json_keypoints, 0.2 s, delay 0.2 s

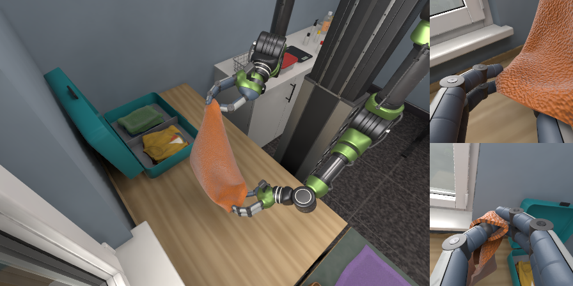R 516 -59 547, 94 -22 -27, -11 -92 37, 0, tips 0 -6 145, 12 1 147, -12 2 146. L 525 107 186, 91 -34 -23, -40 -86 -30, 0, tips 0 5 142, 12 -6 144, -12 -5 144. Base. Camera 805 310 942, -41 -49 -77, -79 61 3
{"right": {"points": [404.1, -32.8, 580.0, 517.6, -50.2, 543.6, 515.3, -68.7, 550.9], "thumb": [0.0, -6.0, 144.8], "index": [11.5, 1.1, 146.5], "middle": [-11.5, 2.1, 146.4]}, "left": {"points": [416.0, 148.4, 214.6, 521.0, 98.5, 183.4, 529.1, 115.8, 189.4], "thumb": [0.0, 5.5, 142.0], "index": [11.5, -6.3, 144.0], "middle": [-11.5, -5.1, 144.3]}, "base": [0.0, 0.0, 0.000]}

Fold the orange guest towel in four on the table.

{"right": {"points": [387.4, -74.9, 544.5, 502.5, -69.4, 509.5, 505.0, -85.7, 520.9], "thumb": [0.0, 26.0, 122.8], "index": [11.5, -24.9, 129.4], "middle": [-11.5, -24.4, 129.8]}, "left": {"points": [408.7, 208.3, 231.5, 506.8, 148.8, 194.9, 517.3, 163.2, 205.4], "thumb": [0.0, -18.7, 125.3], "index": [11.5, 13.4, 133.3], "middle": [-11.5, 14.7, 133.5]}, "base": [0.0, -0.1, 0.000]}
